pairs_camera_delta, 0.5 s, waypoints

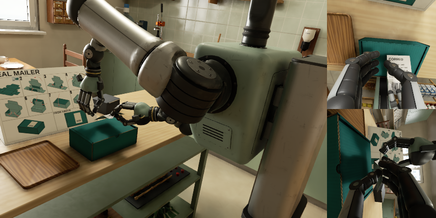R -191 18 1021, -96 -1 27, -5 -97 -23, 0, tips 0 -8 145, 23 2 145, 0 7 147, -23 3 146. L -295 4 1029, -13 93 34, 64 -19 75, 10, tips 0 14 145, 23 -13 146, 0 -13 147, -23 -12 147. Base. Camera 1380, 12 -93 -35

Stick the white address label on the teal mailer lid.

R: position x=-8 y=+45 z=+18 rotation rx=-3.0 ry=+3.9 rz=-10.3 thumb thumb_x=+0 thumb_y=+4 thumb_z=-1 index index_x=+0 index_y=+0 index_z=+0 middle middle_x=+0 middle_y=-5 middle_z=-2 ring ring_x=+0 ring_y=-1 ring_z=-1 | L: position x=+38 y=+5 z=+39 grip=-1 thumb thumb_x=+0 thumb_y=+0 thumb_z=+0 index index_x=+0 index_y=+0 index_z=+0 middle middle_x=+0 middle_y=+0 middle_z=+0 ring ring_x=+0 ring_y=+0 ring_z=+0 | base forward=+0 left=+0 turn_left=+0.0
